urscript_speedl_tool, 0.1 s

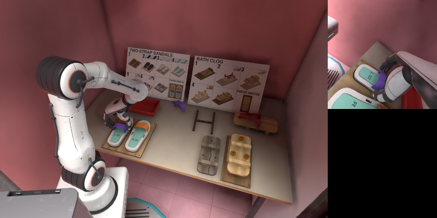R -274 831 766, 1 100 1, -95 1 31, 82, tips 21 15 177, 34 118 178, 9 118 178, -14 57 94, -31 55 84. Base. Camera 902, -3 68 73, 100 4 0

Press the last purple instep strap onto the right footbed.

speedl(in_tool([-0.041, -0.037, -0.117, -0.03, 0.02, 0.08]), a=5)
rq_move(102)
set_thumb([0.000, 0.000, 0.000])
set_index([0.000, 0.000, 0.000])
set_middle([0.000, 0.000, 0.000])
set_ring([0.000, 0.000, 0.000])
set_little([0.000, 0.000, 0.000])
set_base([0.000, 0.000, 0.00])
